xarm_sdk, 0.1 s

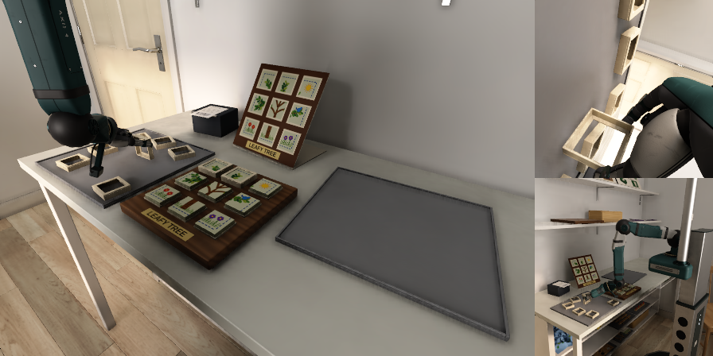R 480 370 57, 88 5 -47, -7 100 -1, 36, tips 15 12 125, 15 83 125, 7 43 68. Camera 172 -353 351, 66 57 -50, 66 -75 2
arm.set_servo_cartesian([479.9, 369.8, 56.8, -179.4, 61.8, -175.7])
arm.set_gripper_position(322)
arm.move_thumb(15.2, 11.9, 124.5)
arm.move_index(14.6, 83.1, 125.1)
arm.move_middle(6.6, 43.4, 68.2)

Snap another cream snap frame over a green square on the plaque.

arm.set_servo_cartesian([469.6, 368.3, 56.0, -179.3, 59.3, -175.7])
arm.set_gripper_position(190)
arm.move_thumb(15.6, 16.8, 124.4)
arm.move_index(15.2, 79.2, 125.1)
arm.move_middle(6.6, 43.4, 68.4)
